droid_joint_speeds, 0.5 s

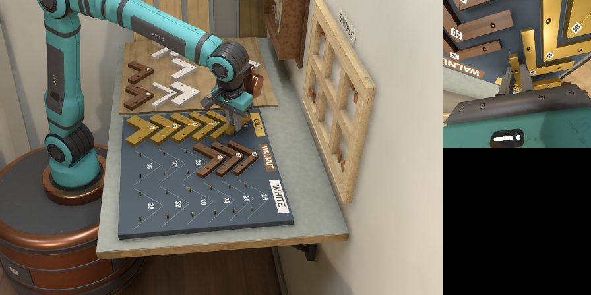R joints 42 6 96 9 77 -83, 569 -418 54, 12 10 -99, -63 78 1, 15. Camera 254 -1600 946, 18 76 -62, 97 -23 0

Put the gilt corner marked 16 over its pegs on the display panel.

[0.00, 0.00, 0.02, 0.00, -0.03, -0.01, 1.00]
